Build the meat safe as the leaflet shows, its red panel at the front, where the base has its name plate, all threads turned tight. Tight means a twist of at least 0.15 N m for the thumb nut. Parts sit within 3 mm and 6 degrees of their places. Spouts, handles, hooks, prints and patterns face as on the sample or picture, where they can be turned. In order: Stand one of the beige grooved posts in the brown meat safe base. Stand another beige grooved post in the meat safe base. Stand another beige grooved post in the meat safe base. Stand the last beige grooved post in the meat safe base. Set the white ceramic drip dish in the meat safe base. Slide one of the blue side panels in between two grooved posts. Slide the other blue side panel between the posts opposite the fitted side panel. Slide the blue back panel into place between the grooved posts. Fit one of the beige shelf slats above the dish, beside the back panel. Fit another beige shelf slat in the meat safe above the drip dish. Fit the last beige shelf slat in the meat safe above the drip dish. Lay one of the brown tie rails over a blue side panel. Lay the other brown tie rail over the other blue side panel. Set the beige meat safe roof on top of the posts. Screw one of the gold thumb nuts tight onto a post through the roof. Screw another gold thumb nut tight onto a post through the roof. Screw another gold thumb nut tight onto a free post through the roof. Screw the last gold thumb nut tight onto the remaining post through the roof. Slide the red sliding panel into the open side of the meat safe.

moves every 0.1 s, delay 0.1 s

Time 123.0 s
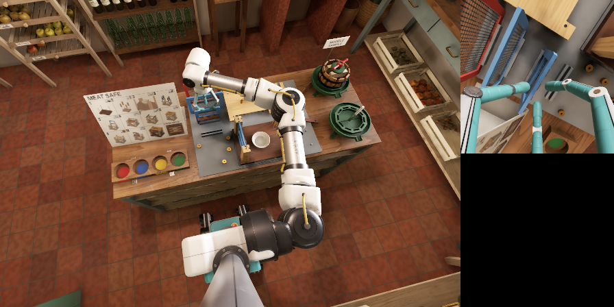C569 R469725397500600500522500402029t500480699i518510699m482510699e547651349

R500521498e500509500
R500517498
R499510498
hold
hold
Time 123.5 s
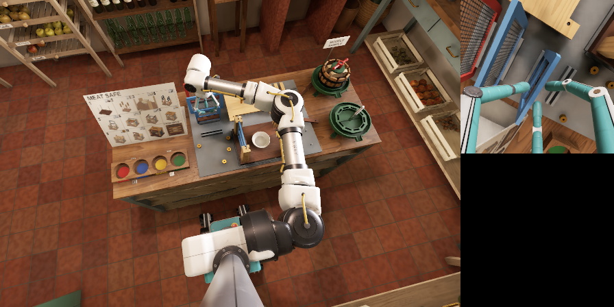C569 R469732397500600500522500402029t500480699i518510699m482510699e547654348

R499500499
hold
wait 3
Rt500505500i496498500m503498500
hold
Rt500505500m503498500
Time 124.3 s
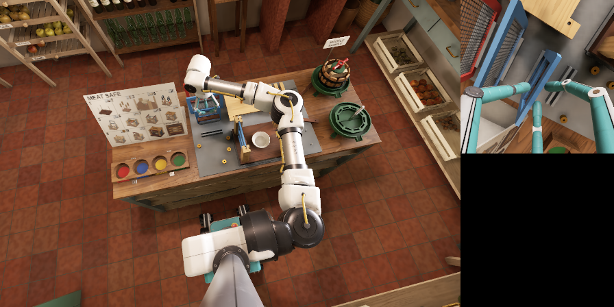C569 R469732397500600500522500402024t500483699i516509699m484509699e547654348

Rt500505500i496498500m503498500
Rm503498500
Rt500505500i496498500m503498500
Rt500505500i496498500m503498500
Rt500499500i496498500m504498500
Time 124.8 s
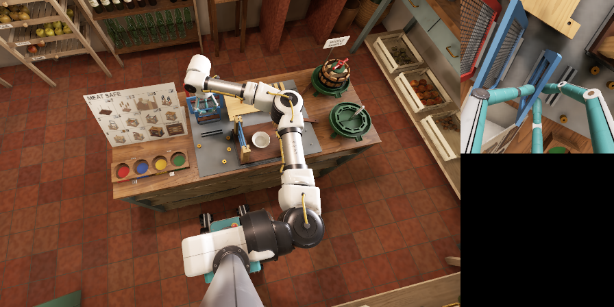C569 R469732397500600500522500402012t500489700i511507699m488507699e547654348

Rt500499500i501500500
Rm504497500
Rm504497500
Rm504497500
Rm505497500
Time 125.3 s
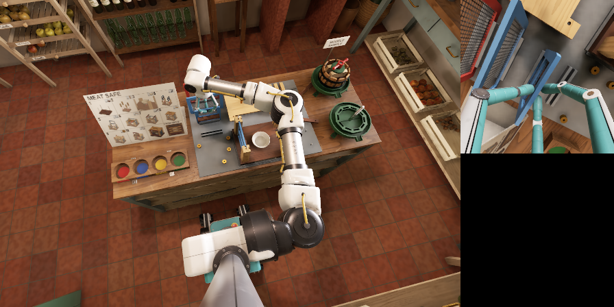C569 R469732397500600500522500402010t500488700i511507699m492505700e547654348

Rm505496500
Rt500506498i495496498m506496497
Rt500514495i485491494m514491492
Rt500521491i477487489m522486487
Rt500521491i478487489m522484487
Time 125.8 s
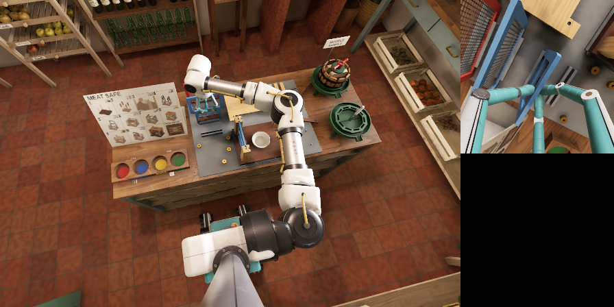C569 R469732397500600500522500402003t500490699i507505698m498504699e547654348

R500495498
R499490498
R500478498
R502464498500501500500
R510450496500505500500
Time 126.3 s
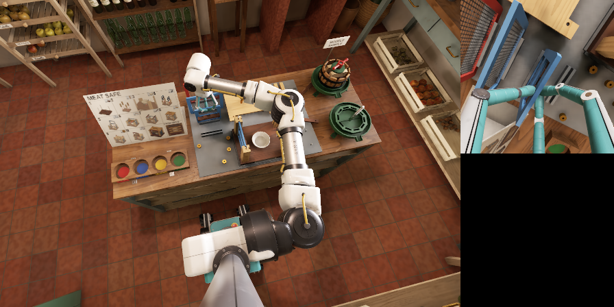C569 R469729397500600500522500402002t500491698i506505698m498505698e548653348

R521441492500510500500e524471497
R533436489500516500500e535468495
R541435487500519500500
R544435486500520501500
R545436486499521500500
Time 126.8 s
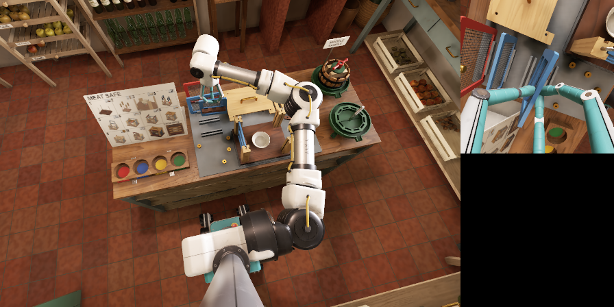C569 R479706395499600501505501400002t500491698i506504698m499505698e557643348

R548439485499523500500t500519493m520483488e542472486
R553445484499525500500e546476483
R560456482499528500500e553480479
R567470480499531500500
R572481478498534500500
